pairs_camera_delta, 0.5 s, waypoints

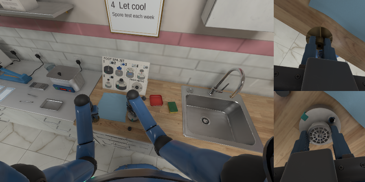R -25 167 851, 0 62 78, -66 -59 47, 47. L -300 186 788, -1 59 81, 98 -17 13, 17. Base. Camera 840, 0 -62 -78

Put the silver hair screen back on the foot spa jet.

R: position x=+0 y=-5 z=-7 rotation rx=+0.0 ry=-0.1 rz=-0.1 grip=+15 | L: position x=+0 y=+0 z=+0 grip=-17 | base forward=+0 left=+0 turn_left=+0.0
